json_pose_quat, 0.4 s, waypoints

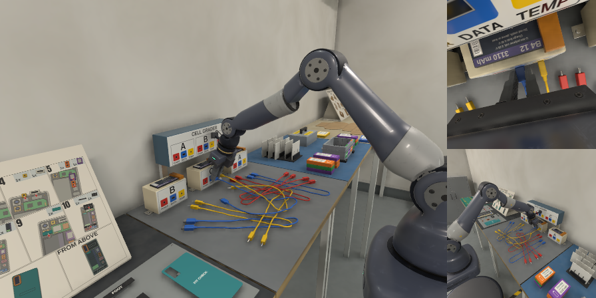R 714 -30 43, 42 0 -91, -1 -100 0, 16. Base. Camera 140 654 410, 59 -76 -28, -80 -60 -4
{"arm": {"position": [0.714, -0.030, 0.043], "rotation": [0.001, -0.976, 0.003, -0.216], "gripper": 0.016}, "base": [0.000, 0.000, 0.000]}

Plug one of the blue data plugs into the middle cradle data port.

{"arm": {"position": [0.714, -0.029, 0.042], "rotation": [0.001, -0.976, 0.003, -0.217], "gripper": 0.031}}
